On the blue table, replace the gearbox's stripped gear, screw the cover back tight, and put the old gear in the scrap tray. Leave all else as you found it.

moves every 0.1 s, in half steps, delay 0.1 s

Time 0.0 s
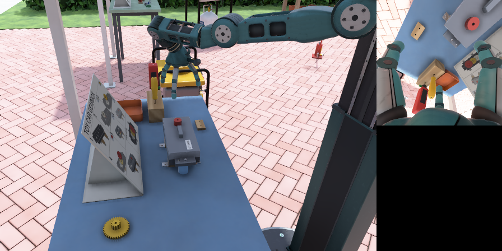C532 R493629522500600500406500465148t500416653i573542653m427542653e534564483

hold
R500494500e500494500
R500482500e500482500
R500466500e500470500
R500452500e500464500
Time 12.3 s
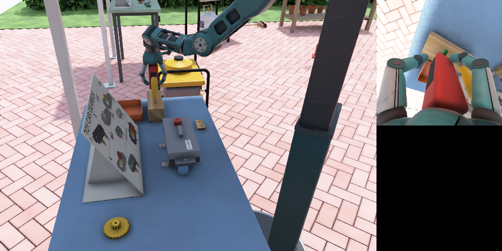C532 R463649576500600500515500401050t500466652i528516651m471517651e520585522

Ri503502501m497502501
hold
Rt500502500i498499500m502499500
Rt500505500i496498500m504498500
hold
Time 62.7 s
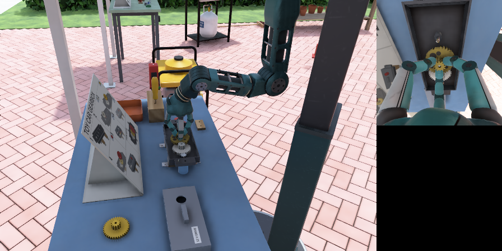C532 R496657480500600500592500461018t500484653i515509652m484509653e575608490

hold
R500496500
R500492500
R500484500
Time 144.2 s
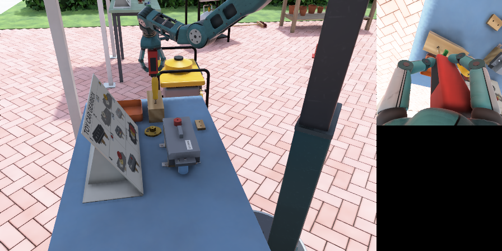C532 R463633578506600493510493401035t500483650i526515652m474515652e515578526

R502512496500500500500
hold
R500502500
hold
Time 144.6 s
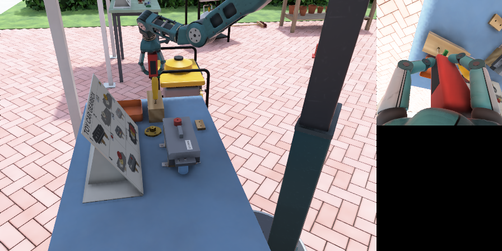C532 R463636577506600493510493401035t500483650i526515652m474515652e514578526

hold
R500522500
R500544500
R504564496
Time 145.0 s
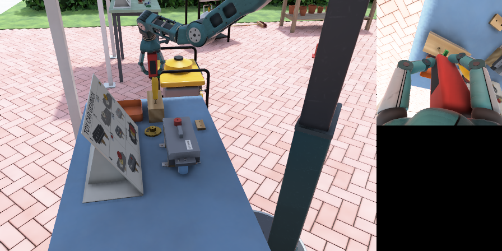C532 R462636578506600494510493401035t500483650i526515652m474515652e514577526

R506580494
R502572500
R494524504
R500504498
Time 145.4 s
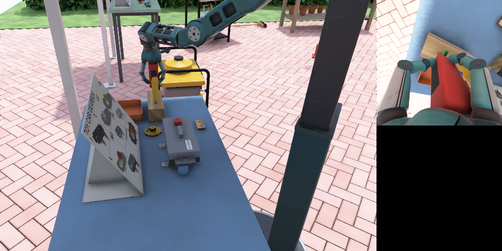C532 R463648578507600493509492401035t500483649i527515651m474515652e514577527

hold
hold
hold
hold
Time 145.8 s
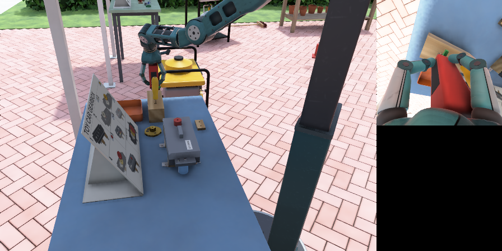C532 R463649577506600494510493401035t500483649i527515652m474515652e513576527

Rt500521488m534480479
hold
R500496500
hold
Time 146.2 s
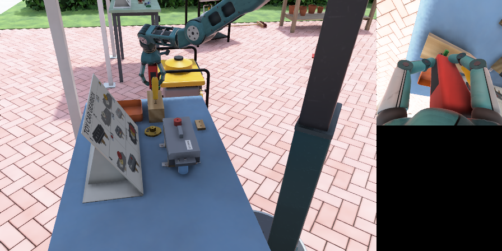C532 R462649578507600493510493401035t500483649i527515651m474515652e513576527

hold
hold
Rt500511495i481489492m519489492
R500498500t500500499i499500500m501500500
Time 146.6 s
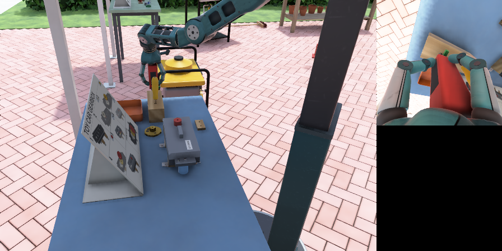C532 R462649578507600493510493401035t500483649i527515651m474515652e513575527

Rt500499500i501500500m499500500
Rt500499500i501501500m499500500
Rt500499500i501501500m499500500
Rt500498500i501501500m499501500
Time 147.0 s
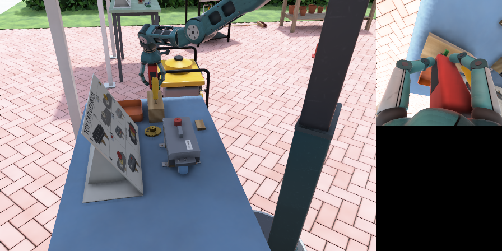C532 R462649578506600493510493401040t500481650i529517652m472516653e513575527

Rt500486501i507504500m493504499
Rt500483502i510506500m492505500
Rt500485502i507504500m494503500
Rt500492501i502501500m499501500
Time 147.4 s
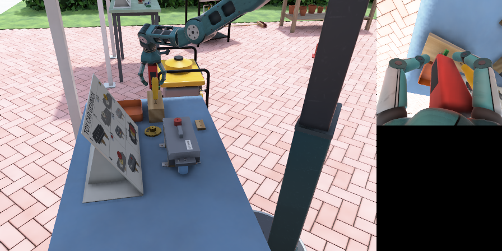C532 R462649578506600493510493401060t500466652i536521652m466520652e513575527

Ri498499500
Rt500498500i497498500
hold
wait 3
R502500498
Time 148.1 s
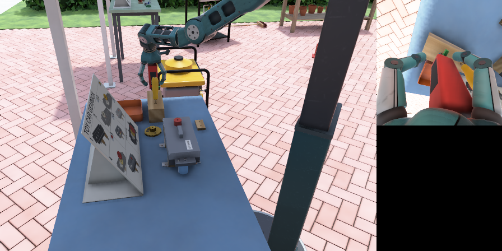C532 R462649578506600493510493401063t500461652i535520652m465520652e513575527

hold
hold
hold
R500478500
